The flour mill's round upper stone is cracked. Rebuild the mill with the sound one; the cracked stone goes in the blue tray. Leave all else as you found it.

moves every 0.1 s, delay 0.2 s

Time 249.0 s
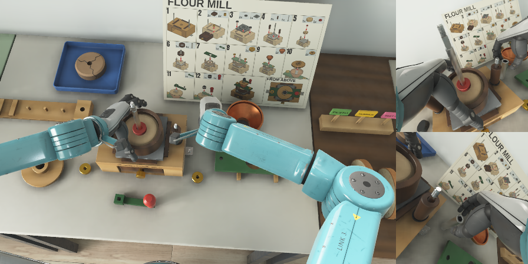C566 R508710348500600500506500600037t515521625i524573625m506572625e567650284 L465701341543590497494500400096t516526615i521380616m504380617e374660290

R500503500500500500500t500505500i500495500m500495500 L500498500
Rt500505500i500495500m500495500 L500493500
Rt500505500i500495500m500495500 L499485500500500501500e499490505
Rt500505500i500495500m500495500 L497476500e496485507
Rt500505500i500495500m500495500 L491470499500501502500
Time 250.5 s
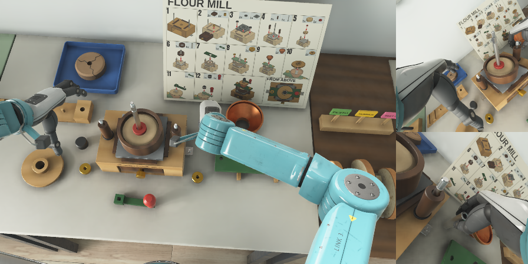C566 R508713348500600500506500600013t516533624i523562625m506561625e567651284 L425679335516599498477502403096t516526615i521380616m504380617e347636278

L458489495502505509500
L466490496501504507500
L475493497501503505500
L483496498500502504500
L492498499
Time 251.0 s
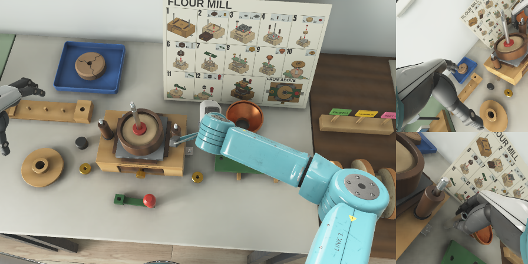C566 R508713348500600500506500600013t516533624i524562625m506561625e567651284 L405674333502600500469501405096t516526615i521380616m504380617e338628265

hold
hold
hold
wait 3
R500496500
R500490500
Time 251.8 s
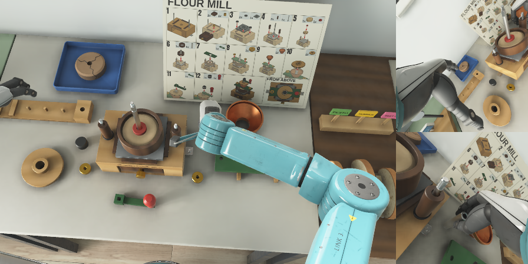C566 R508713348500600500506500600013t516533624i524562625m506561625e567651284 L403673332500600500468500405096t516526615i521380616m504380617e337627264

R500483501
R500479500
R500480500
R500484500
R500490500
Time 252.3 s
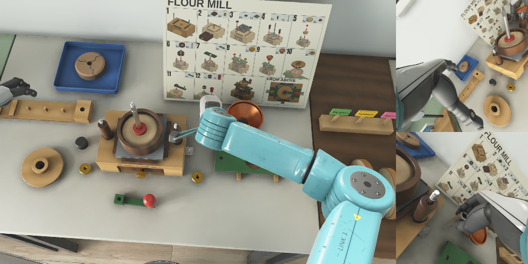C566 R508705348500600500506500600013t516533624i524562625m506561625e568648284 L403673332500600500468500405096t516526615i521380616m504380617e337627264

hold
hold
hold
R496494503500499500500
R490487505
R483476508500497500500t501518494i498489496
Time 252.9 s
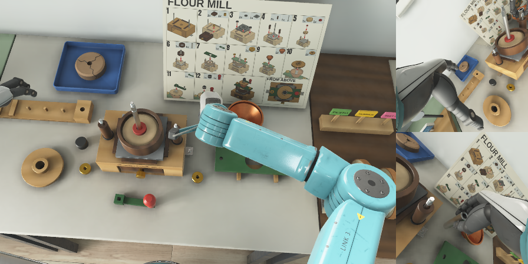C566 R507702348500600500506500600013t516533624i524562625m506561625e568646285 L403673332500600500468500405096t516526615i521380616m504380617e337627264

R477468511500496500500e486484516
R473460514501496501500e482480519
R469456515501495501500e479479519
R468454512500495501500e477479518
R468453508500494500500e478477516
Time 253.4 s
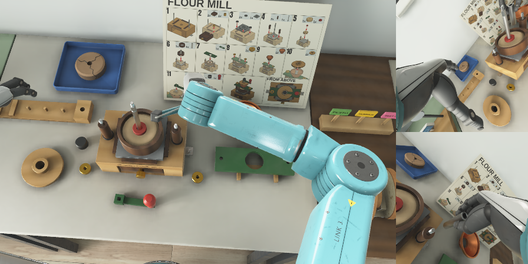C566 R495685354499600501499499600013t515533624i524561625m506561625e560638293 L403673332500600500468500405096t516526615i521380616m504380617e337627264

R470453501501494500500e479477514
R471453494501495501500e482477511
R472453486500495501500e483477509 L500500500
R473454480500495501500e485476507
R473455477501494501500
